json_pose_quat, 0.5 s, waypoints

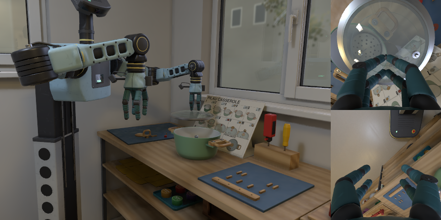R 355 -278 289, 0 0 -100, 0 100 0, 65, tips 19 -41 131, 19 40 131, -19 40 131, -19 -40 131. L 511 315 224, 1 0 -100, 3 100 0, 0, tips 19 7 131, 19 -8 131, -19 -5 130, -19 5 130. Base. Camera 602 -1122 446, -17 97 -16, 98 18 1
{"right": {"position": [0.355, -0.278, 0.289], "rotation": [0.001, 0.001, -1.000, 0.001], "gripper": 0.065, "thumb": [0.019, -0.041, 0.131], "index": [0.019, 0.040, 0.131], "middle": [-0.019, 0.040, 0.131], "ring": [-0.019, -0.040, 0.131]}, "left": {"position": [0.511, 0.315, 0.224], "rotation": [0.004, 0.016, 1.000, 0.000], "gripper": 0.000, "thumb": [0.019, 0.007, 0.131], "index": [0.019, -0.008, 0.131], "middle": [-0.019, -0.005, 0.130], "ring": [-0.019, 0.005, 0.130]}, "base": [0.000, 0.000, 0.000]}

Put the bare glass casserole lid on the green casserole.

{"right": {"position": [0.354, -0.278, 0.290], "index": [0.019, 0.041, 0.131], "middle": [-0.019, 0.041, 0.131]}, "left": {"position": [0.519, 0.286, 0.219], "rotation": [0.002, 0.016, 1.000, 0.000], "thumb": [0.019, -0.007, 0.124], "index": [0.019, 0.015, 0.118], "middle": [-0.019, 0.014, 0.119], "ring": [-0.019, -0.013, 0.120]}}
